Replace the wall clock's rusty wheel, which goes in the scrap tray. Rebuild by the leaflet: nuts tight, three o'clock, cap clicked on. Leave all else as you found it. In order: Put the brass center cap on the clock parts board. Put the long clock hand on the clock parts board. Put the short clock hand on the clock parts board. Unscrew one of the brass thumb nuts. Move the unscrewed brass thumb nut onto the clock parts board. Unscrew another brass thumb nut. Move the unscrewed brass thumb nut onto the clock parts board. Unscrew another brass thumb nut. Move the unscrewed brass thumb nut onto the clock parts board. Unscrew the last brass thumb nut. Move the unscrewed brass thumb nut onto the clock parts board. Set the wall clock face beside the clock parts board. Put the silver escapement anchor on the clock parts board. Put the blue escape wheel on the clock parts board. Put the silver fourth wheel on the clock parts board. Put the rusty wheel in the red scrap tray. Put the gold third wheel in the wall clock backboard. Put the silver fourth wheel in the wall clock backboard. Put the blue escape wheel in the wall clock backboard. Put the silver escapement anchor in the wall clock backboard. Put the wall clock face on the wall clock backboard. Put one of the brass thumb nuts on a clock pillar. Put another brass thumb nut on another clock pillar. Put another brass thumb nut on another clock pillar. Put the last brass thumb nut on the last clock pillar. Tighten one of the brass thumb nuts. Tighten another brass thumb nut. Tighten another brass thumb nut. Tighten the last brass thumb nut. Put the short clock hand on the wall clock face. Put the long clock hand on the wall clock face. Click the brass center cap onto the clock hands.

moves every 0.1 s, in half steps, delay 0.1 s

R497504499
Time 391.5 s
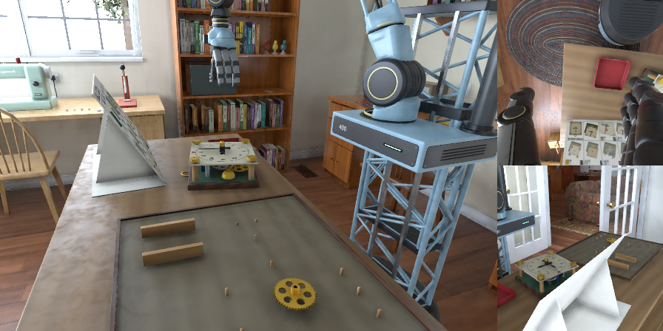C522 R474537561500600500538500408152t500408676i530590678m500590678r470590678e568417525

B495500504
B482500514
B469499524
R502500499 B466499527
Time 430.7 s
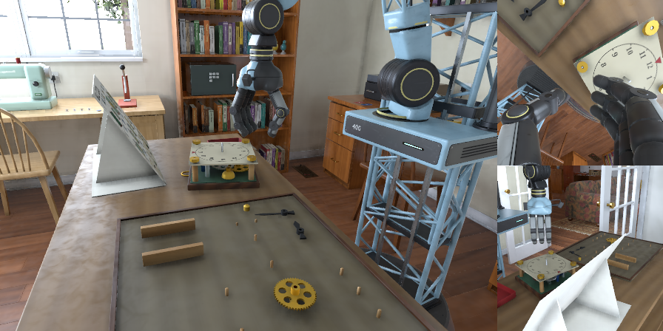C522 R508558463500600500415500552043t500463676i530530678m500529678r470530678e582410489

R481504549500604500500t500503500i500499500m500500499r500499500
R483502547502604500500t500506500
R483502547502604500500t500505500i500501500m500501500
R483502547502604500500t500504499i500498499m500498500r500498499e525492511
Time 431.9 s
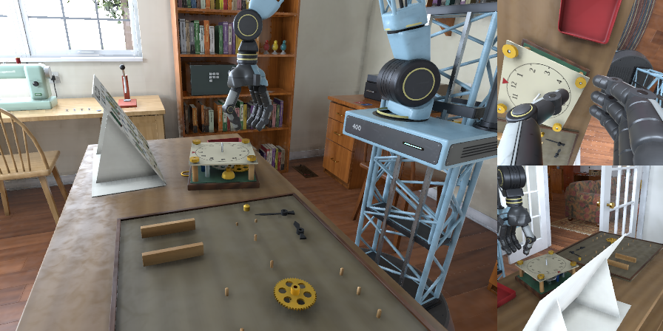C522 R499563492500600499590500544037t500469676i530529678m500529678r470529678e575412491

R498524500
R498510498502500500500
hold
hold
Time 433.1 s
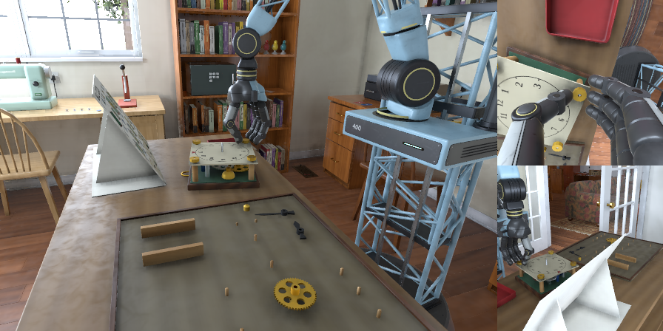C522 R499574492500600500591500541022t500476676i530521678m500522679r470520678e566415490

R498504500500490500500t500504499i500499500m500497499r500500499
R498504500500482500500t500510497i500497499m500494498r500497499e529490518
R498504500500472500500t500516495i500495498m500492497r500495498
R498504500500460500500t500516494i500494497m500491496r500494498
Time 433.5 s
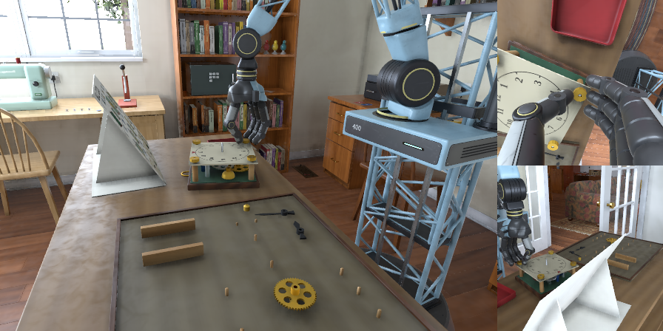C522 R499574492500600500587500550020t500478676i530518678m500521679r470518677e566415491

R498504500500446500500i500495498m500489496r500495498
R500504500500426500500m500488496
R500502502500410500500m500487496r500498500
R500502502500402500500
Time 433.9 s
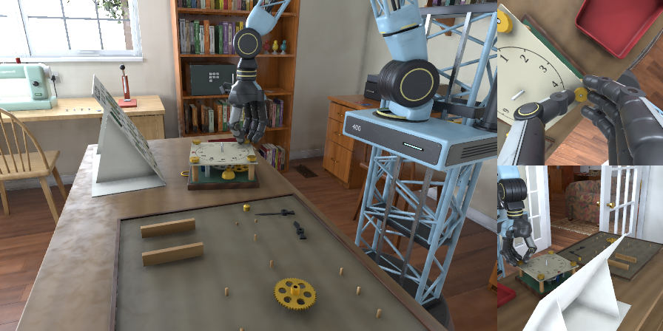C522 R499574492499600500559500581019t500480675i530512675m500522679r470512675e566416493

R500504502500402498500
R500504502500402498500e524490533
R498504502500402500500
R498502502500402500500i500499500
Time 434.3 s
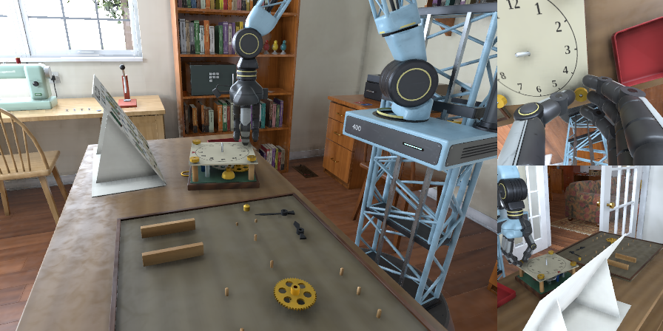C522 R499574492500600500495500600019t500480675i530512675m500522679r470511676e566416498

R498504502500400500500
R498504502500400498500
R498504502500400500500
R496504502500400500500e526494536
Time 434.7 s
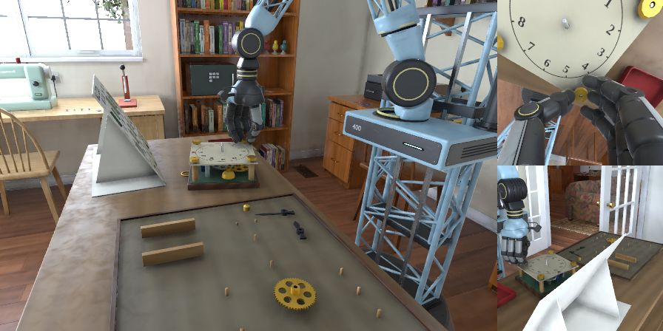C522 R499574492500600500432500574019t500480675i530511675m500522679r470511676e566416503

R496504502500398500500
R496504502500398498500
R496504500500396498500
R496504500498396500500
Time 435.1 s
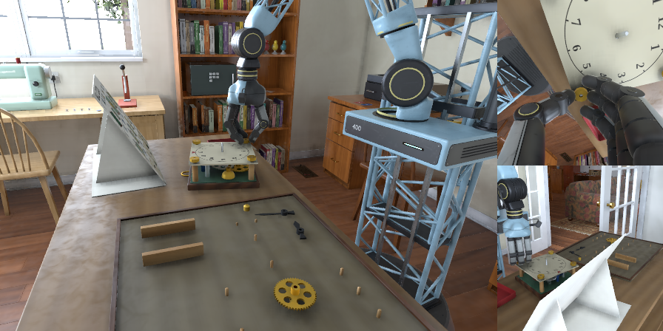C522 R499574492500600501401500512019t500480675i530511675m500522679r470511676e566417510

R496504500498398500500e524496539
R496504500500396500500
R496504500500394500500
R496504498500394500500
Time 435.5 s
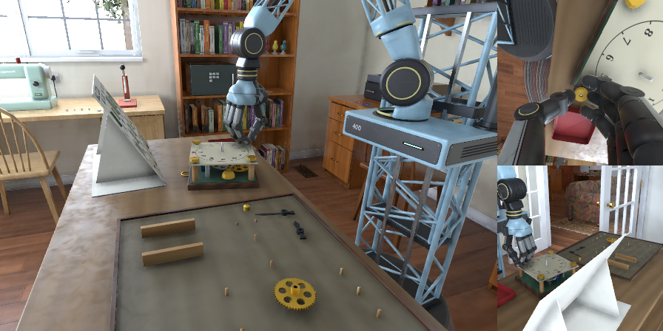C522 R499574493500600500418500443019t500480675i530511675m500522679r470511676e566418517

R496504498500394500500m500486495e523504547
R496504498500394500500
R496504498500392498500
R498504496500392498500
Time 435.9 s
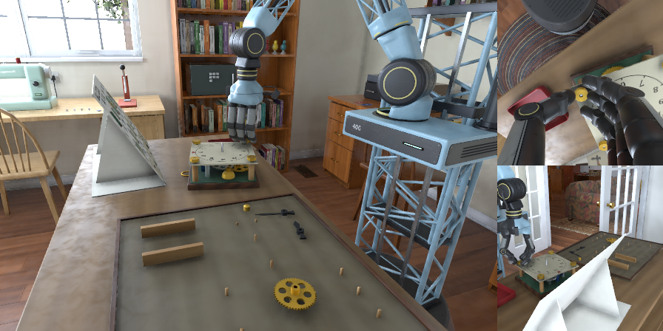C522 R499574493499600500478500402019t500480675i530511675m500522679r470511676e566421527

R498504496500392500500e523514561
R498504498498390500500
R498504498500390500500
R500506498500392500500t500512496
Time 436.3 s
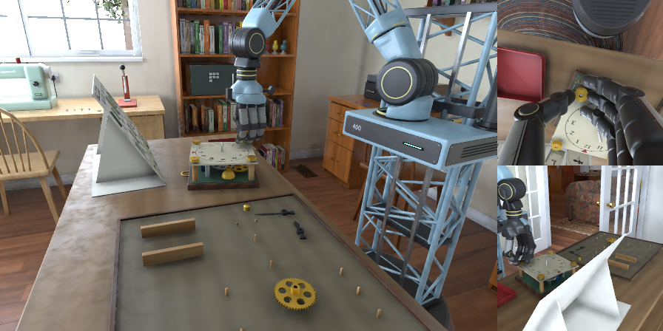C522 R499574493500600500552500415018t500480675i530511675m500522679r470511676e564427539

R500504496500404500500t500506498m500493498
R500504498500422498500t500500499m500500501e523522555
R500506498500450498500t500499500i500501500m500501500r500501500
hold
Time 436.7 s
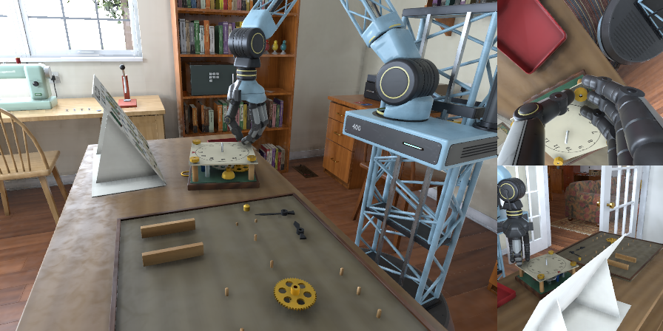C522 R499574493500600500592500461021t500478675i530511675m500523679r470511676e563433550

R500504498500496500500i500502500m500501499r500502500
Rt500499500i500503500m500502500r500503500
Rt500495500i500507501m500505500r500507501
Rt500490500i500513502m500507500r500513502
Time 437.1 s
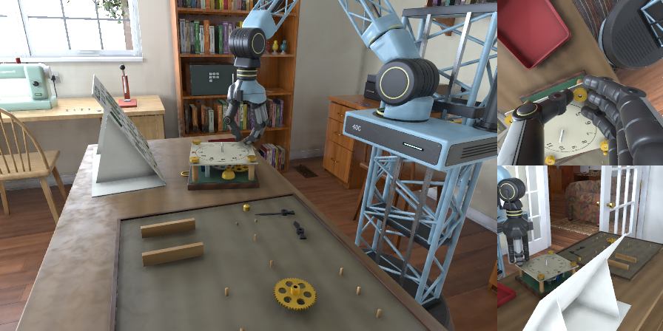C522 R499574493500600501594501466024t500477676i530513675m500524679r470514676e563435552

Rt500489500i500513502m500505500r500513502
Rt500494500i500510502m500502500
Rt500499500i500506501r500506501
R496502500500504500500
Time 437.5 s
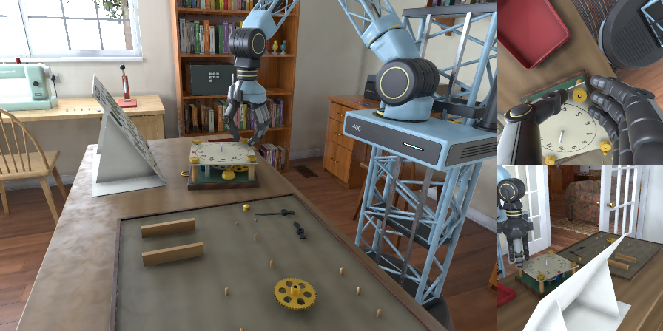C522 R499574493500600500594500466039t500467676i530527678m500530679r470527678e563435552

R496500500500522500500m500499499
R496498498500544500500
R498498498500574500500
R498498498500594500500
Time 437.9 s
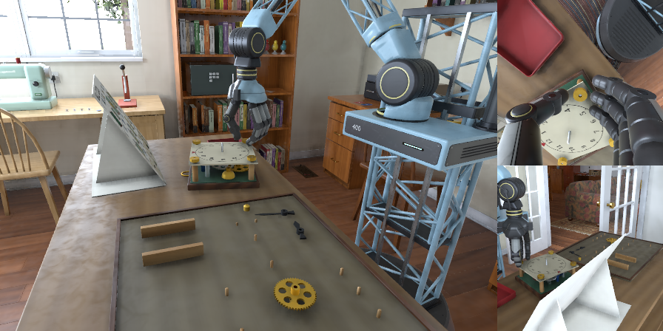C522 R499573493500600500585500447036t500468676i530529678m500529678r470529678e564433550

R498500500500606500500e538448438
R496502498500608500500
R496502500500608500500
R498502500500608500500
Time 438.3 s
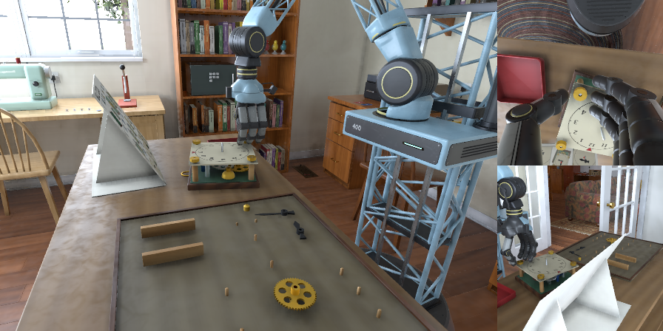C522 R499573493500600501527501404036t500469676i530529678m500529678r470529678e565425537

R498502498500608500500
R498504498498608500500e533470448
R496504498500608500500
R498502500500606500500
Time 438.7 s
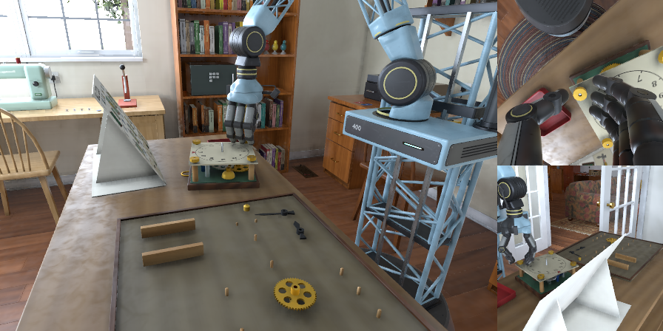C522 R499573492500600500454500411036t500469676i530529678m500529678r470529678e566420525

R496502498500604500500
R498504500500604500500e530478462
R498504500500604500500
R498504498500602500500
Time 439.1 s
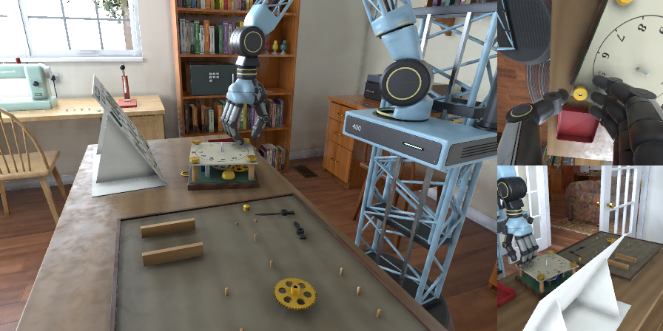C522 R499573493500600500406500466036t500469676i530529678m500529678r470529678e567418516

R496502498500600500500
R496502498500598500500
R498502500500598500500
R498504498500600500500e528486474
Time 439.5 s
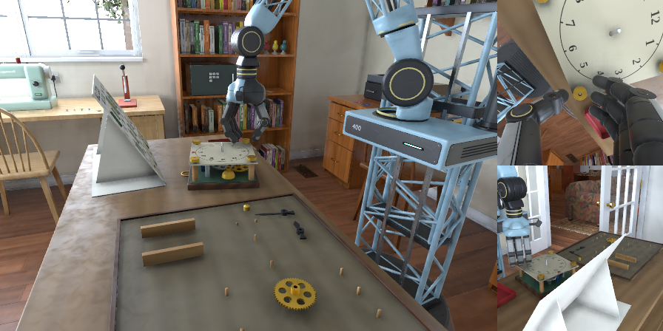C522 R499572493500600500406500535036t500469676i530529678m500529678r470529678e567416509

R498504498500600500500
R498504500500600500500
R498502500500598500500
R498502498500598500500
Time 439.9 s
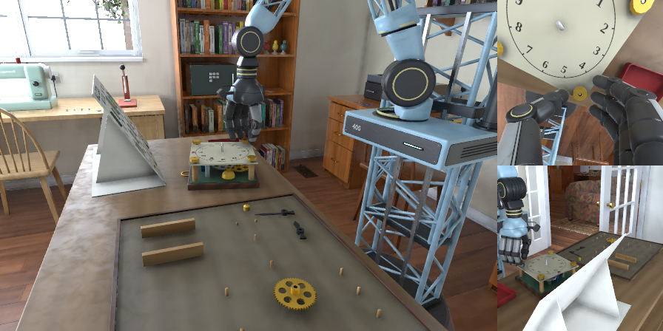C522 R499573492500600500451500587036t500469676i530529678m500529678r470529678e567416504

R496504500500598500500
R498504498500600498500e525488481
R498502498500600498500
R498504500502598500500
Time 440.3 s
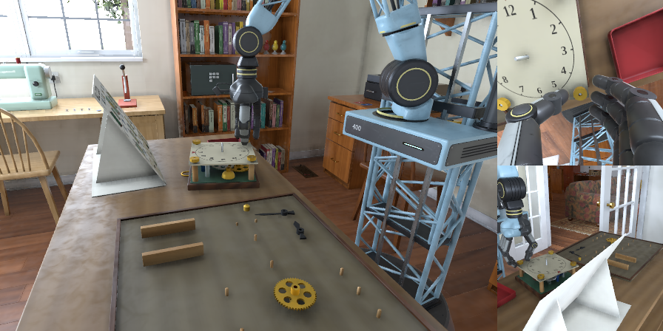C522 R499573492500600499519501598036t500469676i530529678m500529678r470529678e567415498

R498506500502598500500
R498506498500596500500t500502500i500498500m500498500r500497500
R496506500500590500500t500506500i500494500m500495500r500494500e523490487
R496508500500576500500t500509500i500491500m500491500r500490500
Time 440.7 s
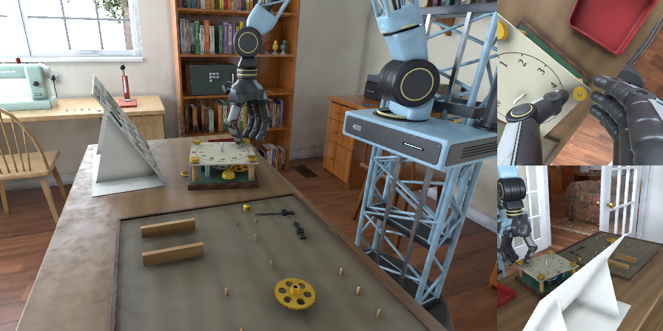C522 R499573492500600499577501564035t500469676i530528678m500528678r470528678e567415493

R498508500502554500500t500506500i500496500m500496500r500495500
R498506498500532500500t500505500i500495500m500496500r500495500
R498504498500514500500t500500501i500500501m500501500r500499500
Rt500502499i500499500m500498500r500498499
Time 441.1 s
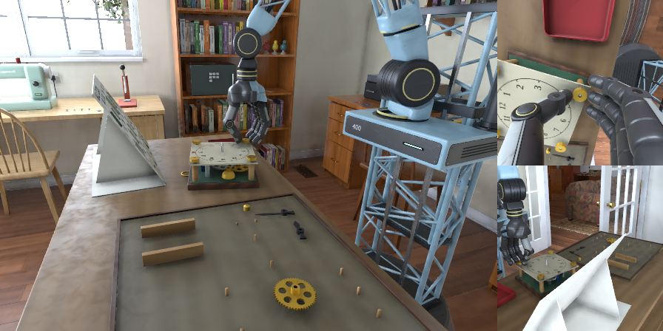C522 R499574492499600500594501535023t500476676i530521678m500523678r470520678e566415491

Rt500505498i500498499m500497499r500498499
Rt500507498i500497499m500495499r500497499
Rt500506498
R498502500500496498500t500507498i500498500m500495499r500497500
R500502500500488498500
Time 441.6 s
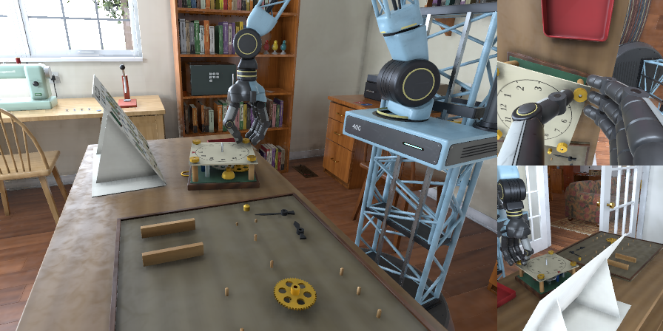C522 R499574492499600500594501534021t500477675i530519677m500522678r470517677e566415491

R500504500500472500500i500498500m500494499
R500504500500454500500t500507498i500498499
R498502500500432500500r500499499
R498504500500414500500
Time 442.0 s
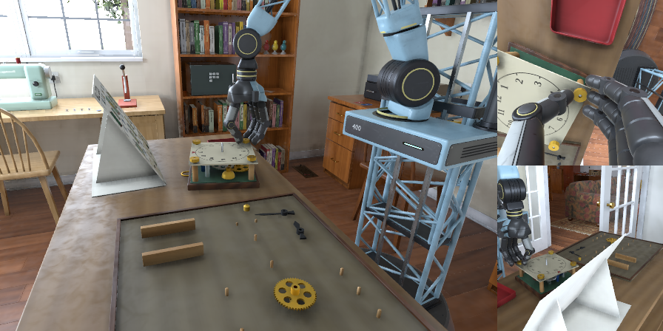C522 R499574492500600500586500550021t500477676i530517677m500522678r470516677e566415492

R500504500500404500500m500494498e526490532
R500504500500402500500
R500504500500402500500
R500504500500400500500
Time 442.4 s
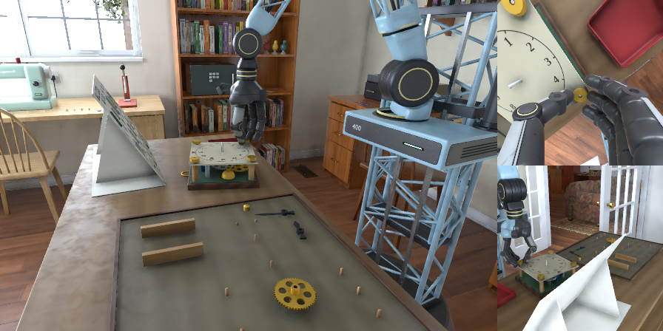C522 R499574492500600500540500591020t500477676i530516677m500521678r470515676e566416496

R498504500500400500500
R498504500500402498500e526492534
R498504500500400498500
R498504502500398500500
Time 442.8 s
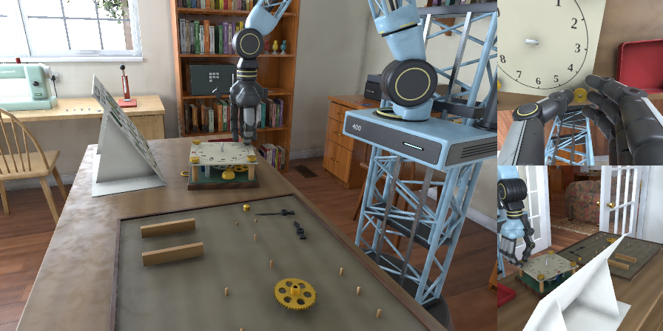C522 R499574492500600500473500596020t500478676i530516677m500522678r470515676e566416501

R498502500500398500500
R498504500500398500500
R498504500500398498500
R498504500500398500500e526494538
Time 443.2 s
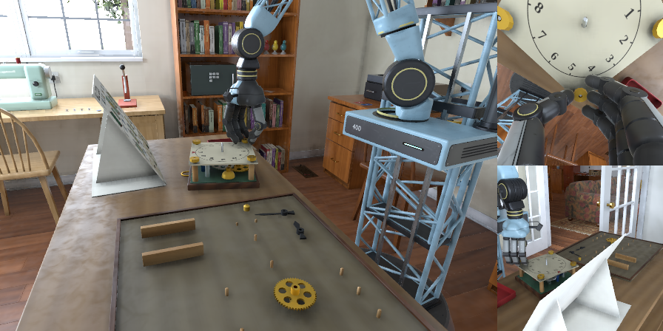C522 R499574492500600501417499556020t500478676i530516677m500522678r470515676e566417507

R498504500498398500500
R496504502498398500500
R496504500500400498500
R496504498500398500500
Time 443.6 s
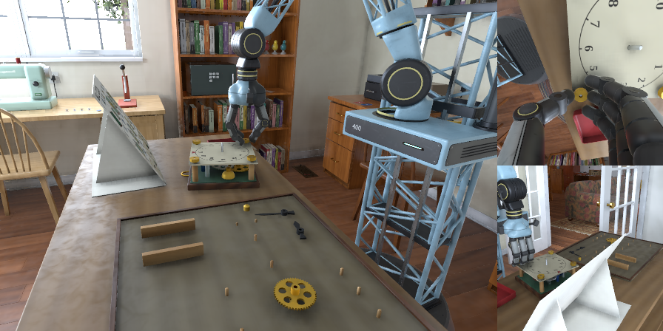C522 R499574493500600500401500487020t500478675i530516677m500522678r470515676e566418515

R496504500500396500500e524498541
R496504500500394500500
R496504498500394500500
R498504498500394500500
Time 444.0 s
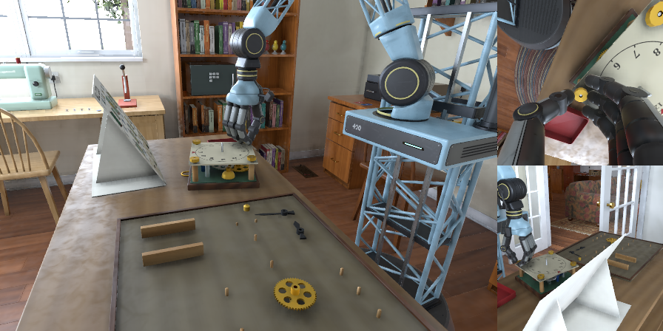C522 R499574493500600500434500425020t500478675i530516677m500522678r470515676e565420523

R498504498500394500500e525508555
R498504498500392498500
R498504498500390498500
R498504498500390500500m500492497
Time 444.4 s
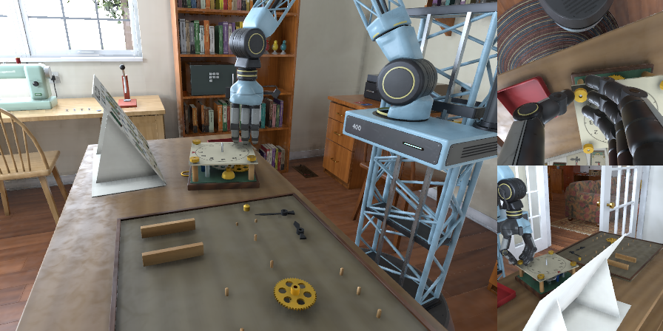C522 R499574493500600500503500400020t500478675i530516677m500522678r470515676e565424534

R498504498500390500500e524522569
R498504498500392500500m500493498
R498504498500402500500t500503499m500496499
R498504498500420500500t500501500m500500501
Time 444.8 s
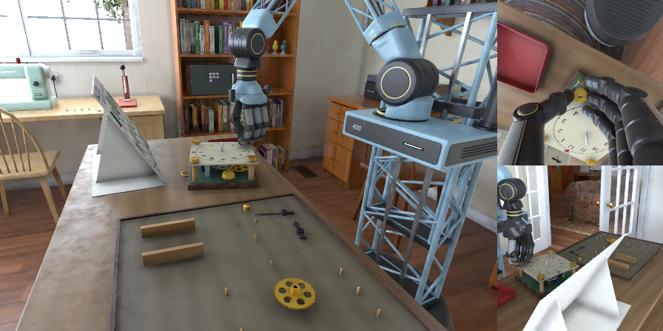C522 R499574493500600501572501430020t500478675i530516677m500522678r470515676e563431547

R498504498500444498500t500499500i500501500m500501500r500501500
Rm500501500
R498506498500492500500t500499500i500502500m500501500r500502500
Ri500502500m500502500r500502500
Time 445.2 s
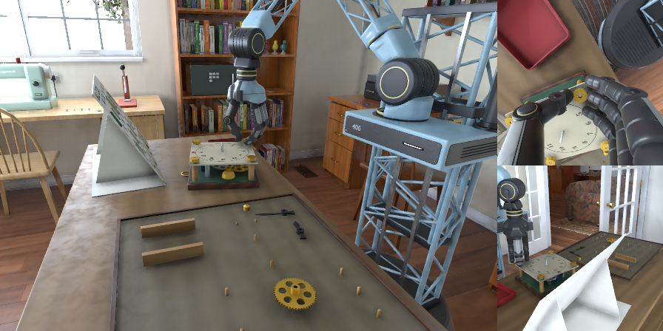C522 R499574493500600501594500466023t500476676i530517677m500523679r470515676e562436554

Rt500496500i500505500m500505500r500505500
Rt500492500i500510501m500507500r500511501
Rt500491499m500505499r500511501
Rt500492499i500507501m500502499r500508501
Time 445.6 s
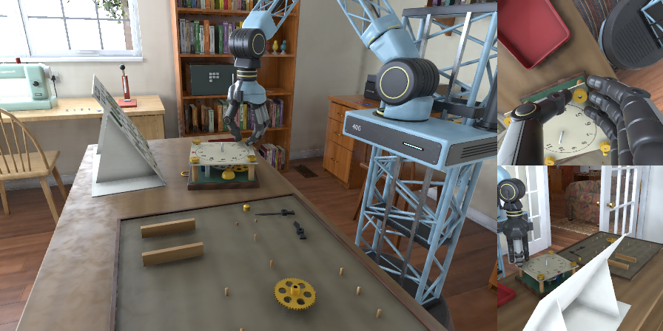C522 R499574493500600501594501466030t500473676i530521677m500527679r470520677e562436554

R496502500498502500500t500498500i500504501r500504501
R496500498498518500500
R498498500500540500500
R498498498500568500500r500501500e536456460
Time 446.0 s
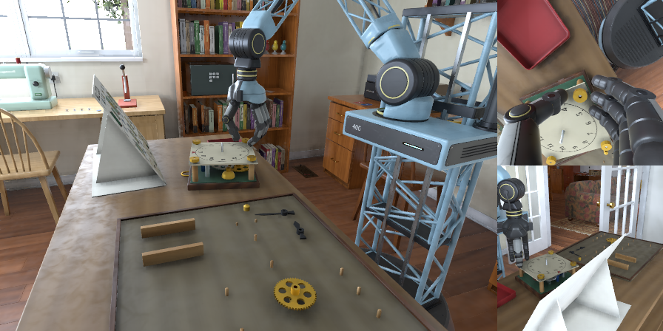C522 R499574493500600500593500462038t500467675i530528678m500529678r470528678e563435553

R498498498500592498500t500501500
R496500498500606500500
R496500498500608500500
R498500498500608500500e538454436
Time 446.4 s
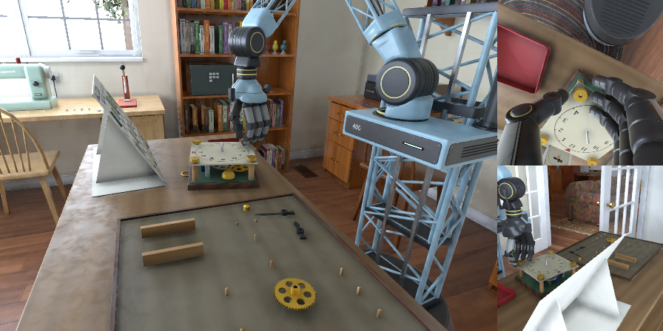C522 R499573493500600500556500417037t500468676i530529678m500529678r470529678e564428543

R498502502500608500500
R496504500500608500500
R498504498500608500500
R498502498500608500500e533470448
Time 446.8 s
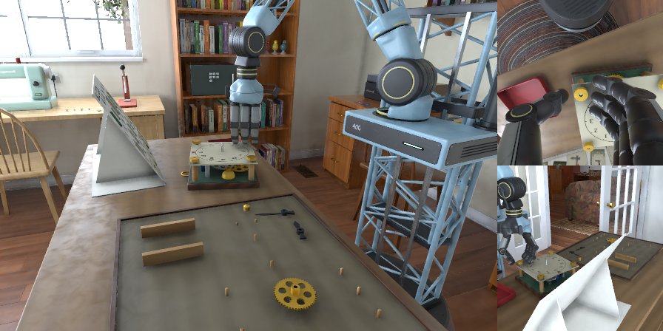C522 R499573493500600500484500401037t500468676i530529678m500529678r470529678e566422530

R498502500500606500500
R496502500500604500500
R496504498500604500500
R496504498500604500500
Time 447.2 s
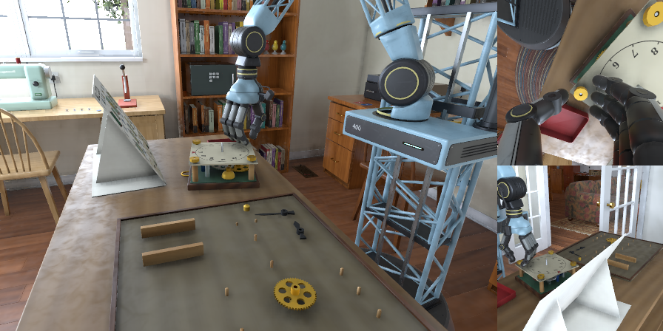C522 R499573493500600500421500439037t500468676i530529678m500529678r470529678e567419520

R498504498500602500500
R498502500500600500500e530482468
R498502498500600500500
R498504500500600500500
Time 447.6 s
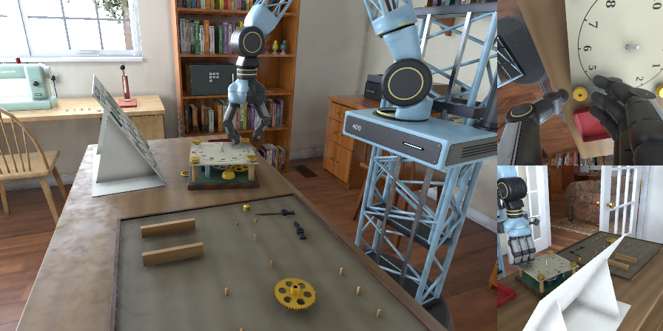C522 R499573492500600500400500506037t500468676i530529678m500529678r470529678e567417512

R498504498500598500500
R498504498500598500500
R498502500500598500500
R496502498500600500500e527486478
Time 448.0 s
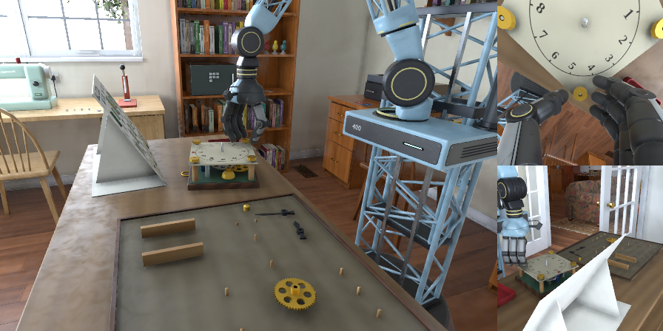C522 R499573493500600500427500569037t500468676i530529678m500529678r470529678e567416506

R496502498500600500500
R498504500500598500500
R498504498500598500500
R498504498500600500500
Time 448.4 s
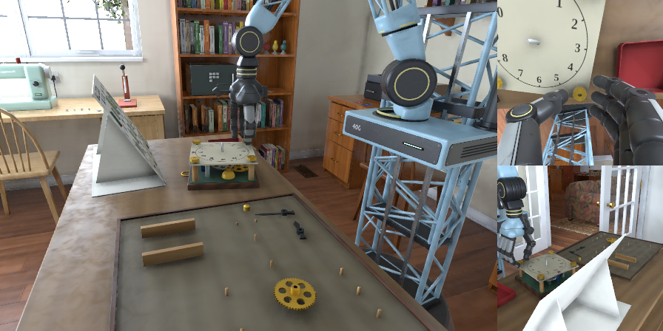C522 R499573493500600500489500599037t500468676i530529678m500529678r470529678e567415501

R498504500500600500500e527488481
R498504500502598498500
R498506500502596498500t500502500i500498500m500499500r500498500
R496508498500590500500t500505500i500494500m500496500r500495500
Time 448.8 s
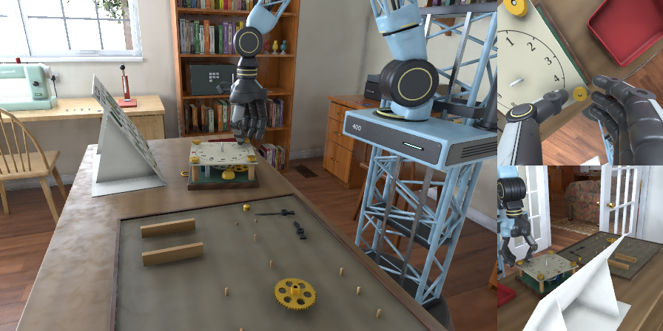C522 R499573493500600500555500583037t500468676i530529678m500529678r470529678e567415496

R498508498500580500500t500508500i500491500m500492500r500491500
R498506500500558500500t500510500i500495500m500490500r500495500
R498506498502538500500t500505500i500495500m500496500r500495500
R498506500502518500500t500501500i500496500m500500501r500496500
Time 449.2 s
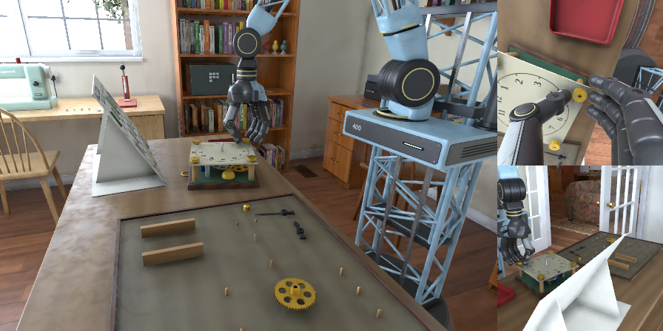C522 R499574492500600500591500542024t500475676i530522678m500523678r470522678e566415491

Rt500501499i500498499m500499499r500499499
Rt500505498i500498499m500497499r500499499
Rt500507498i500498499m500496499r500498499
R498504500
R498504500500496500500m500496499
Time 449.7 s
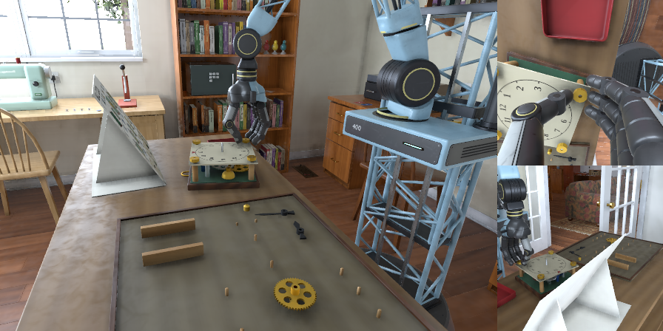C522 R499574492500600500594500534022t500477675i530518677m500522678r470520677e566415490

R500504500500490500500t500506498i500498500m500495499
R500504500500476500500t500506498r500499500e527490520
R500504500500456498500
R500504502500434498500m500494498r500499500
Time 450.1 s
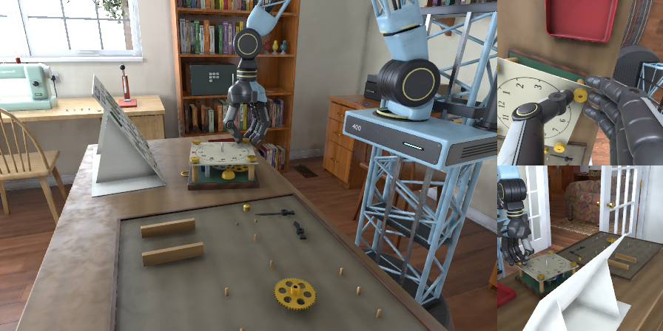C522 R499574492499600500591501541021t500477675i530516677m500522678r470518677e566415491

R500504500500416498500
R498504500500406500500t500507498
R498504500498402500500m500495499
R500504500500400500500
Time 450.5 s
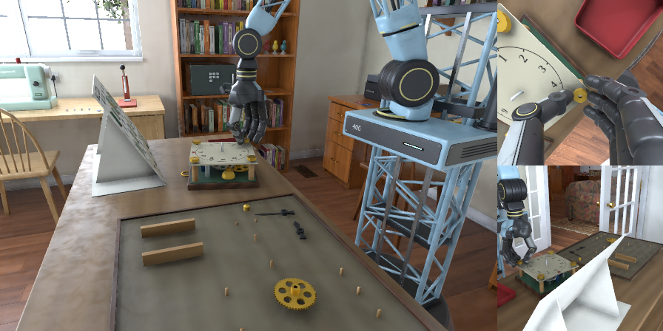C522 R499574492500600500558500581021t500477675i530516677m500522678r470517677e566416495

R500504500500400500500e526490534
R500504500500398500500
R498504502500396498500m500494498r500499500
R498504500500396498500
